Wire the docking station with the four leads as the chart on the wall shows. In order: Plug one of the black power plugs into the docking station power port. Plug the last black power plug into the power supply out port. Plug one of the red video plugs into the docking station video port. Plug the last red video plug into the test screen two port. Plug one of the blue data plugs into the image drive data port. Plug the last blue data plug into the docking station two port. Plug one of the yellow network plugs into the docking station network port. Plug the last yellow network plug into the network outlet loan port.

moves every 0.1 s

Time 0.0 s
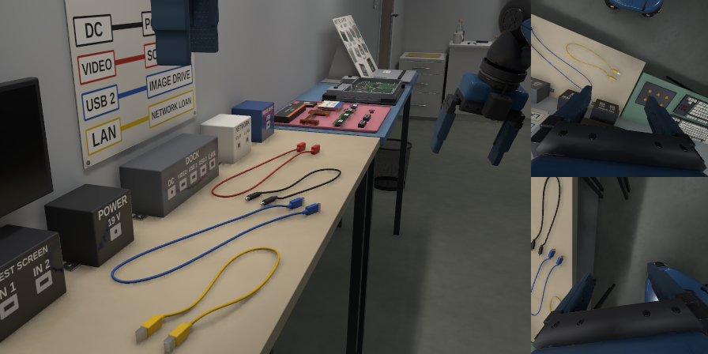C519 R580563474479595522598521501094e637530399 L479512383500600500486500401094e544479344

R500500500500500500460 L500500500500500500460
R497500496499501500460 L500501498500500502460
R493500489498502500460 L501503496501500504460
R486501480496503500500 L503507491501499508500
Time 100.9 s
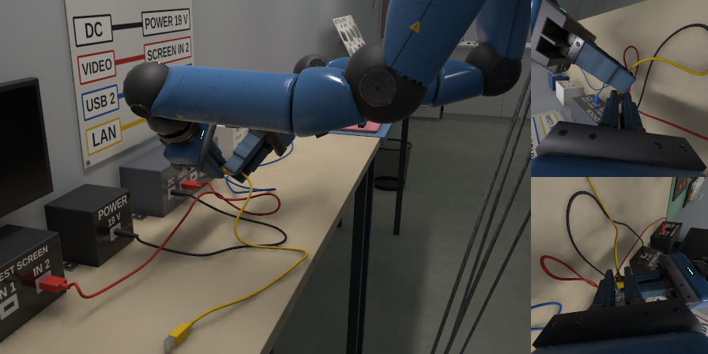C519 R482572472439565454471428436016e598531500 L476571477533571563477570433011e531522412

hold
hold
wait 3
L500500500501500500519
hold
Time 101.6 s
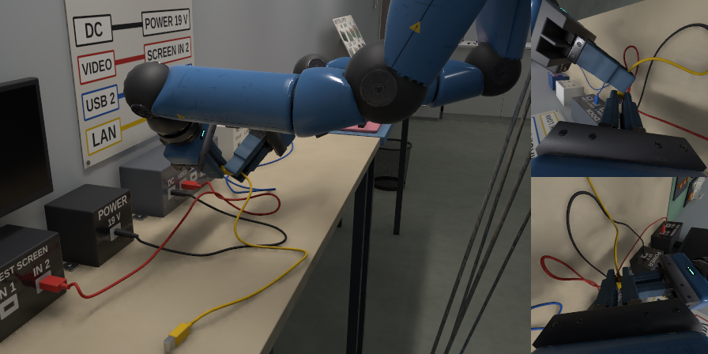C519 R482572472439565455471429436013e598531500 L476571477532571563477571433011e531522412

hold
hold
hold
hold
L499497498
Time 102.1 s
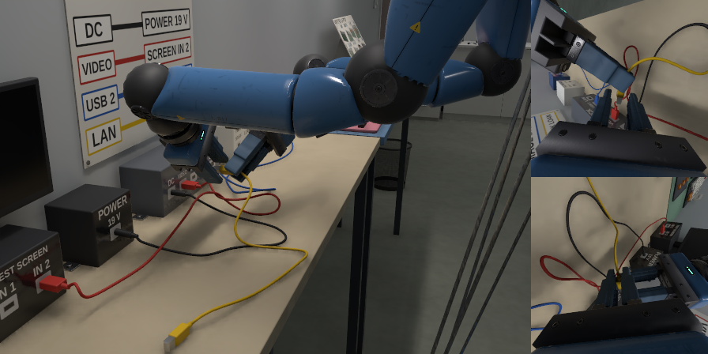C519 R482572472439565454471428436013e598531500 L476571477532570563477571433030e531522412

L497492493
L494486486499500501510
L493480479497500503500
R500499502501500499500 L495481476495499507500
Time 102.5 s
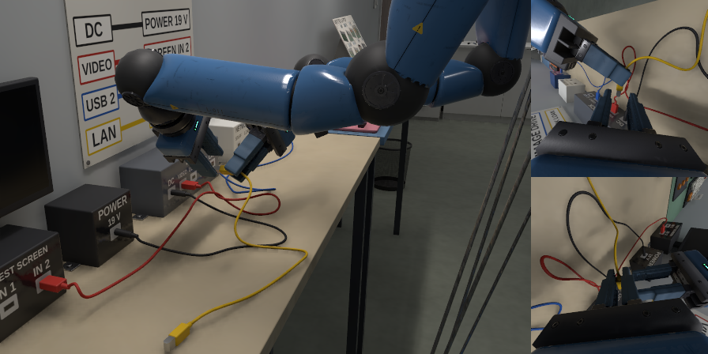C519 R482572472439565454471428437013e598531500 L473565471530572562476569432030e532523410

R500500505504500499500 L501488475491498511500
R500500509507500498500 L506494474487497516500
R499500514510499496500 L508496472485496520500
R498500520514499495500 L509498470484496521500
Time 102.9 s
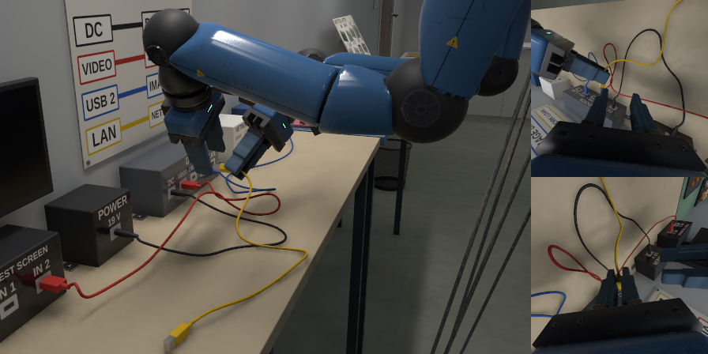C519 R482572476442571460469436430013e596531500 L475561459509587549466549420040e544527406

R498501524517498494500 L509501470484496521500
R498501528520498493500 L507502471485496520500
R497501532523498493500 L506503474486497518500
R497500533524498493500 L505504478488497515500
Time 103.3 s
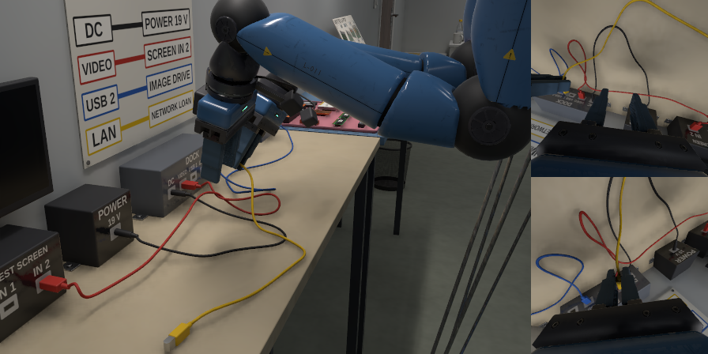C519 R480572488450585482467462413013e589530500 L479562447480594527461517410040e561531401

R497500530522498493500 L504504483491498512500
R497499526519499494500 L503502487493499509500
R498499521515499495500 L502501491495499506500
R499499515511499496500 L501501495497499504500
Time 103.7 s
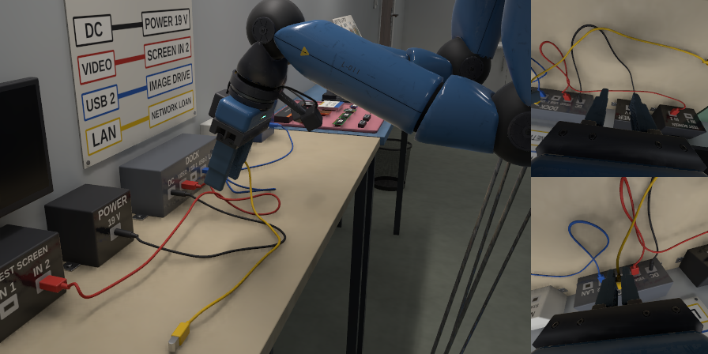C519 R479572500458590506468491406013e583529500 L480563441466593516462501408040e569531398

R499500510508499497500
R499500506
R500500503502500499500
hold
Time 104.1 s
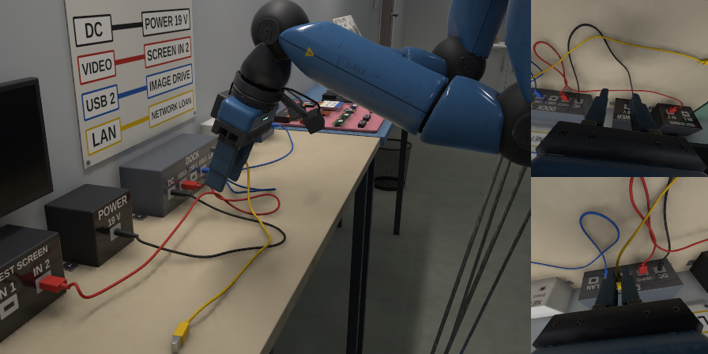C519 R479572503460591513468500405013e581529499 L480563440464592514462500408040e570531397

hold
hold
hold
R502502506
R504504514
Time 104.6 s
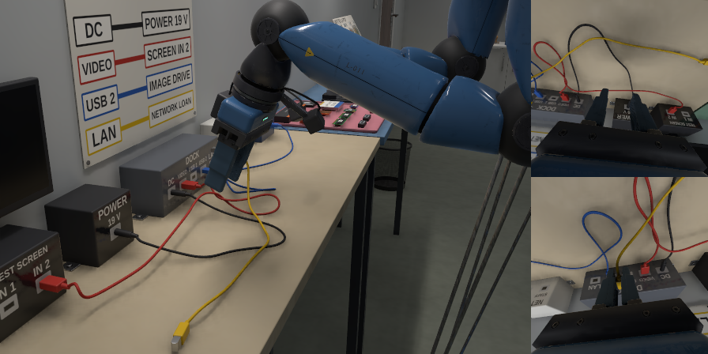C519 R479573505461591513468500405013e582529500 L480563440464592515462500408040e570531397

R505506522499500501500
R506508528
R506509531
R506510530
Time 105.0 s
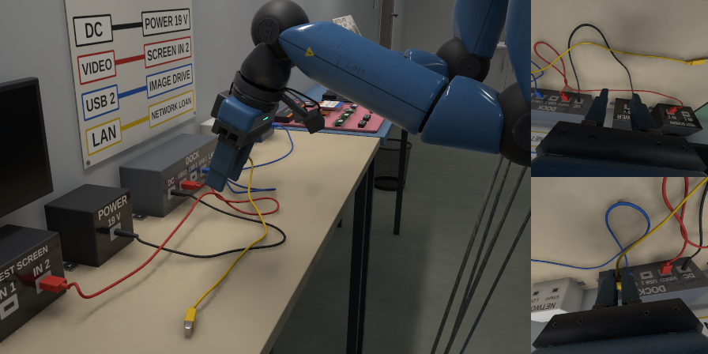C519 R481576516460591512468499405013e584529502 L480563440464592515462500408040e570531397

R504511523
R501513516
R498515509
R495514504
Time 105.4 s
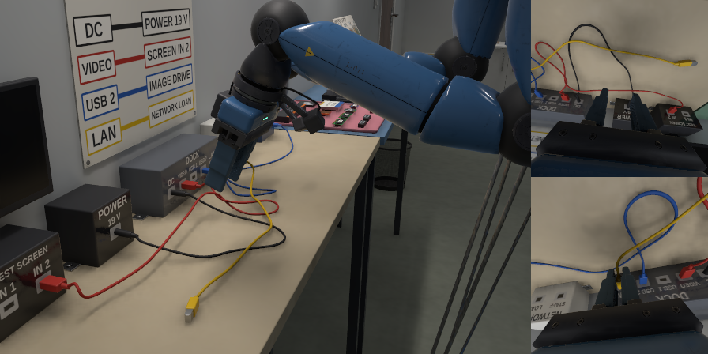C519 R481583523460591513468499405013e584529503 L480563440464592515462500408040e570531397

R494512502
R494510502
R493506502
R493502502
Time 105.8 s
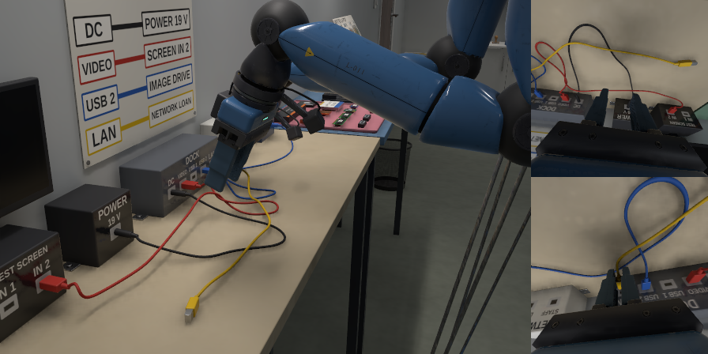C519 R478586524460591513468499405013e581528504 L480563440464592515462500408040e570531397

R493500502
R493500502
R493500503
R494500503
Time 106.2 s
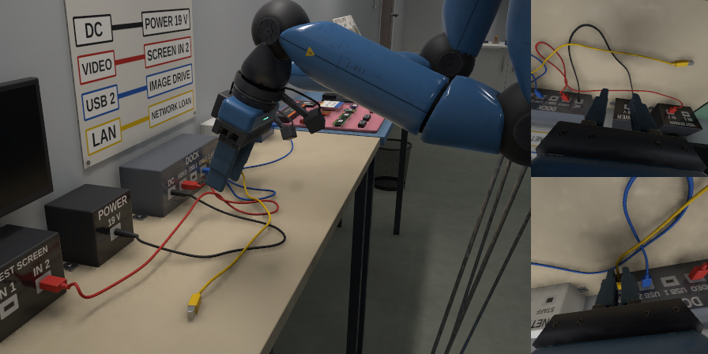C519 R476586525460591513468499405013e578528504 L480563440464592515462500408040e570531397

R492500503 L500500500
R491501503
R490501503
R489501504
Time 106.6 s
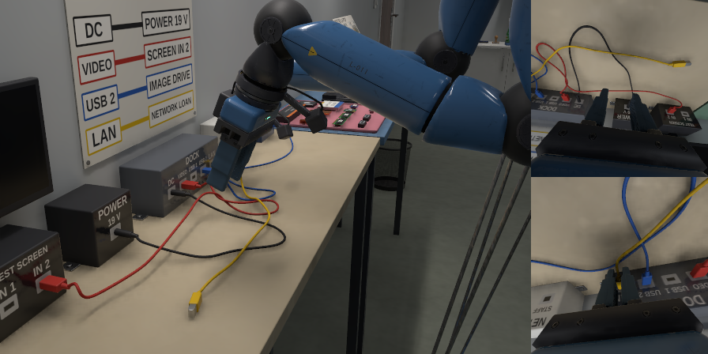C519 R474586526460591513468499405013e576527505 L481563440464592515462500408040e570531397

hold
hold
R495501502
R497501501
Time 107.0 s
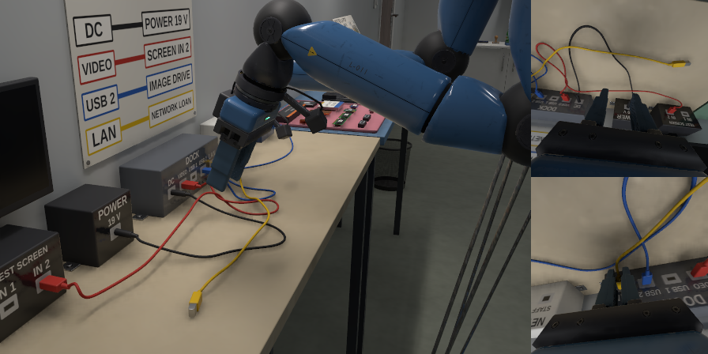C519 R474586526460591513468499405013e575527505 L481563440464592515462500408040e570531397

R500501500
R502500499
hold
hold
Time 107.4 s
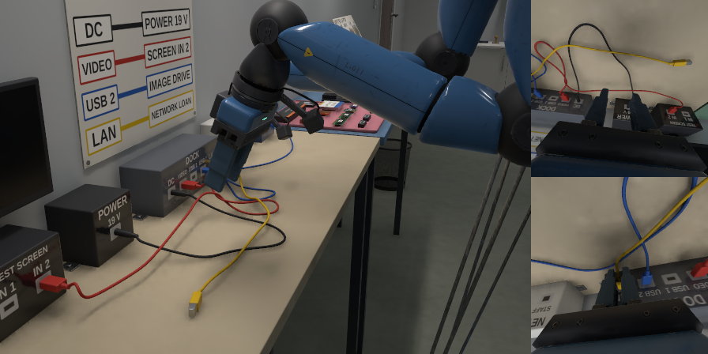C519 R474586526460591513468499405013e576527505 L480563440464592514462500408040e570531397

hold
hold
R501500499 L500500498501497499490
R500500499500500499512 L500501496501494498500
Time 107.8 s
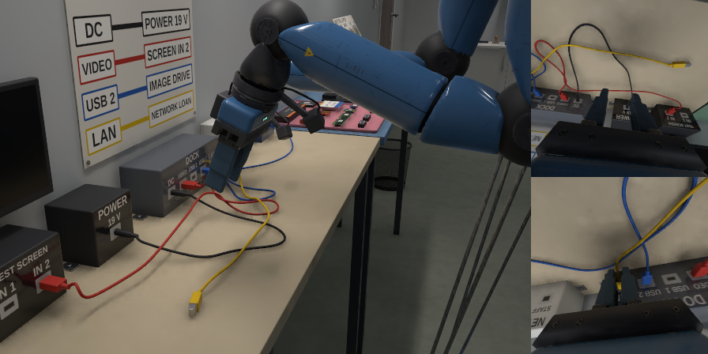C519 R474586526460591513468499405013e576527505 L480563440465593514465501406040e570531397

L499501493502491497500
R501499500500500500500 L498501490502488496500
R502493499 L498501487503485495500
R504484498 L498501485504482495500
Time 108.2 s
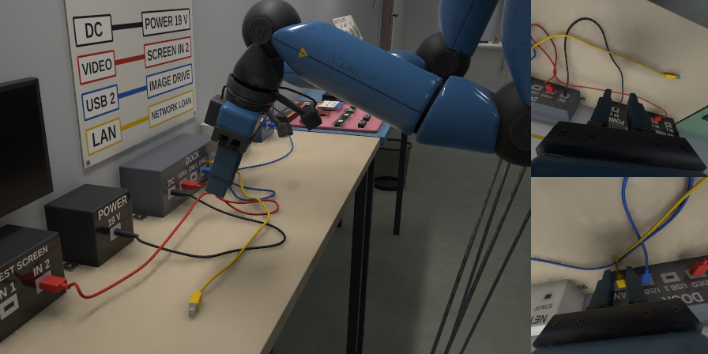C519 R474584526460591513468499405025e577527505 L479564435468594511484507401030e569531398

R506474498 L497502483504478494500
R507469498 L497502481505475492500
R505474499 L497503480505473492500
R503482499 L496504479504472492500
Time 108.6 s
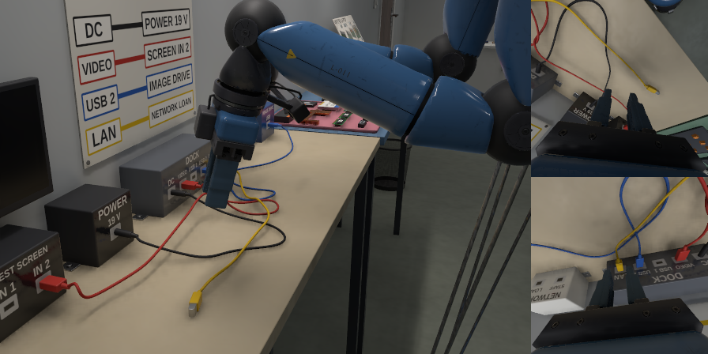C519 R477573525460591513468499405025e579528504 L478565426475597508524514404030e566531399

R502491499 L496505479504472492500
L496505480504473493500
L496507480503473493500
L496507479502472493500
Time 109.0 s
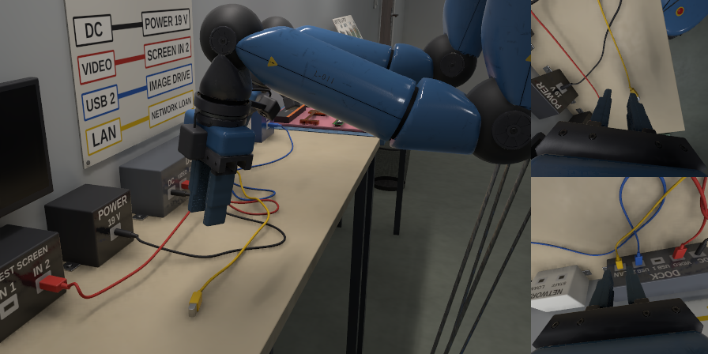C519 R477571525460591513468499405025e579528504 L476568417484599505563514424030e562531399

L497508479501472494500
L497509480501472494500
L496510480501472494500
L497510480500473494500
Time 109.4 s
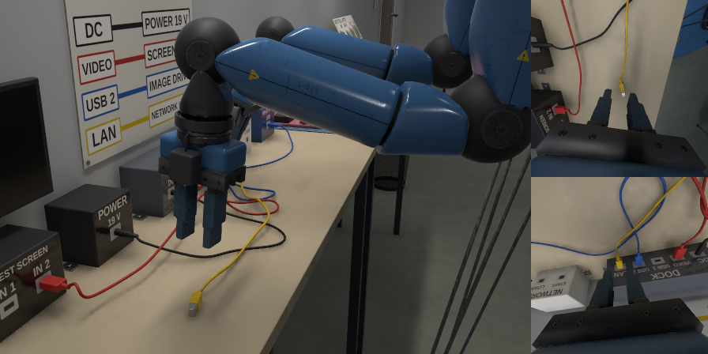C519 R477571525460591513468499405025e579528504 L475572408492600501590508458030e558530399

L498509483500477495500
L497507486500480496500
L498506488500483496500
L499504491500487497500
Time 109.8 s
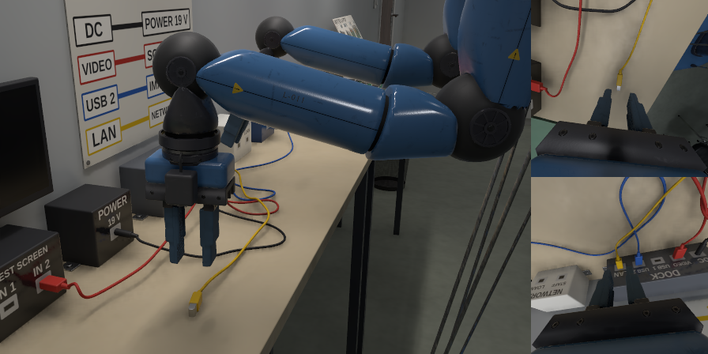C519 R477571525460591513468499405025e579528504 L474576402499600500599501486030e554530399

L499503493500491498500
L499502496500494499500
L500501498
hold
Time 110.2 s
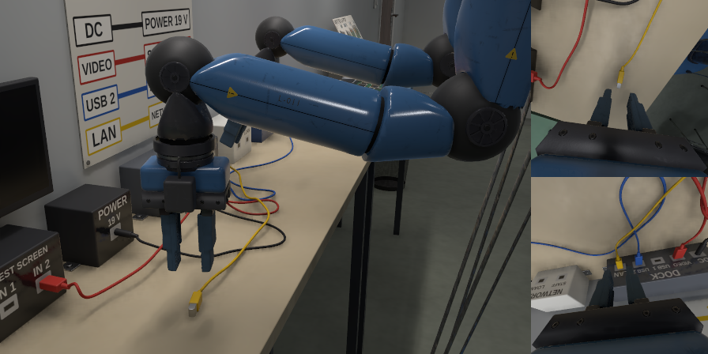C519 R477571525460591513468499405025e579528504 L474576401500600500600500493030e553530399

hold
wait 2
L500508500
L500516500
L500521500
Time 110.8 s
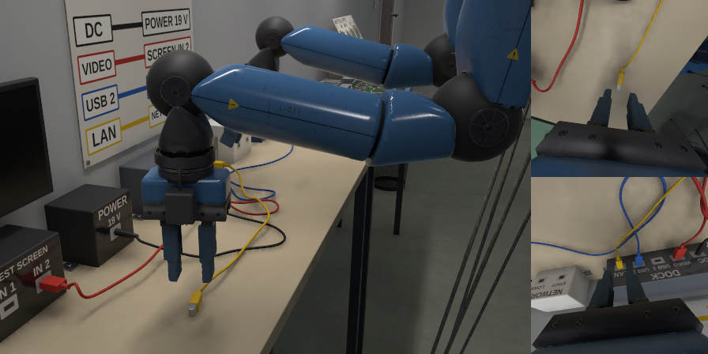C519 R477571525460591513468499405025e579528504 L474581401500600500600500493030e553530399

L500522500499501500500
L500520500
L500517500
L500515500
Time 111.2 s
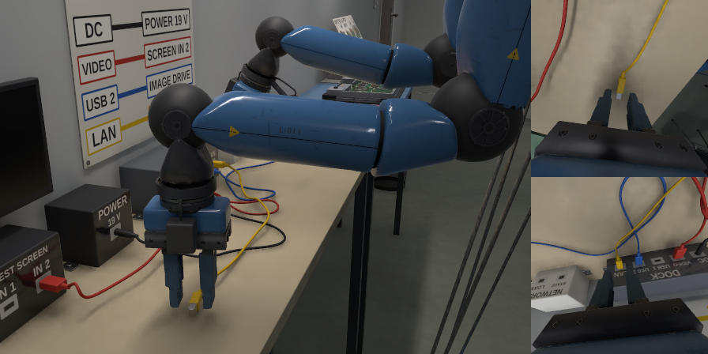C519 R477571525460591513468499405025e579528504 L474590401500600499600500492030e553530399

L500512500
L500506500
hold
L500500500
L500500500500500500470
hold
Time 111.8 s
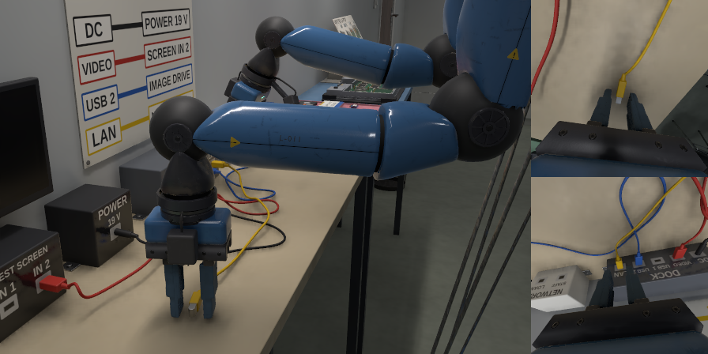C519 R477571525460591513468499405025e579528504 L474593401500600499600500492030e553530399

hold
hold
hold
hold
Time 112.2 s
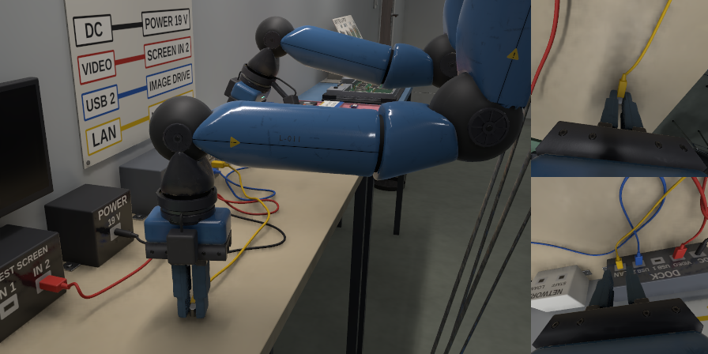C519 R477571525460591513468499405025e579528504 L474593401500600500600500492011e553530399

hold
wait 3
R506497497498499500494 L500492500
R513493492495498501500 L500483501501501500500
R520489487492496502500 L502477507502503500500
